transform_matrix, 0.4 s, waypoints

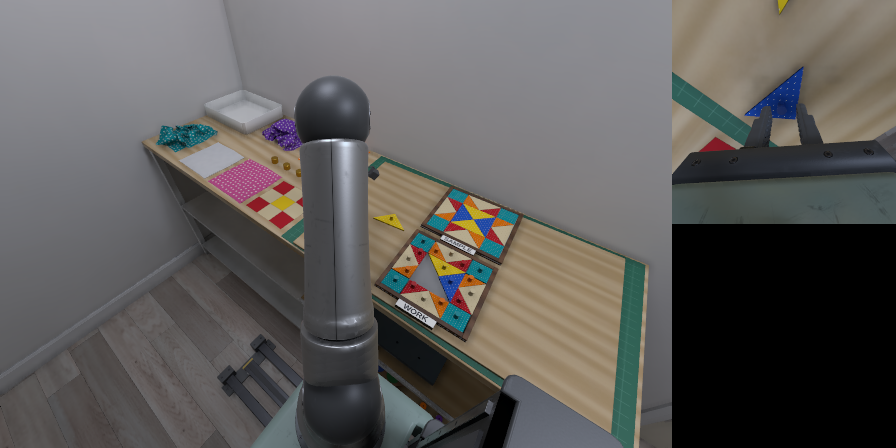R 359 -425 871, 0 0 -100, -75 66 0, 30. Base. Camera -18 87 1486, 43 -54 -72, -79 -62 0
matrix: -0.659 -0.752 -0.003 0.359 -0.752 0.659 0.003 -0.425 0.000 0.004 -1.000 0.871; gripper: 0.030
base: 0.000 0.000 0.000

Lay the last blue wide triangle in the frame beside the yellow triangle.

matrix: -0.658 -0.753 0.001 0.362 -0.753 0.658 0.001 -0.426 -0.001 -0.001 -1.000 0.870
